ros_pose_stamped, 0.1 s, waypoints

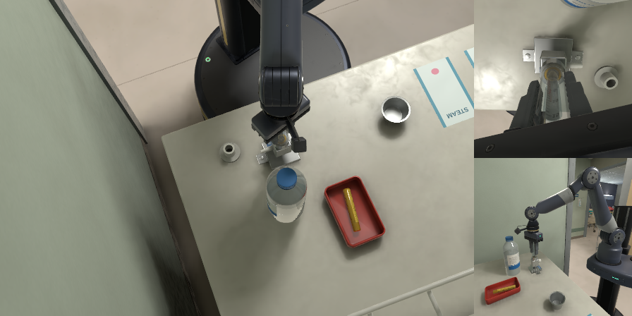R 452 -295 121, 0 0 -100, 6 -100 0, 29. Camera 794 -548 1222, -30 13 -95, 57 82 -7
pose: {position: {x: 0.4522, y: -0.2950, z: 0.1212}, orientation: {x: 1.000, y: 0.030, z: 0.000, w: 0.000}}
gripper: {position: 0.0294}

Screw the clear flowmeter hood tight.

pose: {position: {x: 0.4514, y: -0.2947, z: 0.1222}, orientation: {x: 1.000, y: 0.009, z: -0.001, w: 0.000}}
gripper: {position: 0.0002}
